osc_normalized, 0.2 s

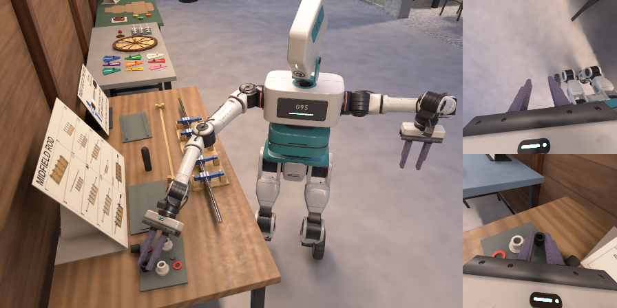R 826 -455 32, 79 -22 -57, -27 -96 1, 26. L 340 410 187, 0 0 -100, 0 -100 0, 44. Base. Camera 1477 -24 994, -79 -17 -59, -19 98 -2

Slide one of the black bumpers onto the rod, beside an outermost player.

[0.000, 0.000, 0.000, 0.000, 0.000, 0.000, 0.70, 0.000, 0.000, 0.000, 0.000, 0.000, 0.000, 0.31, 0.000, 0.000, 0.000]
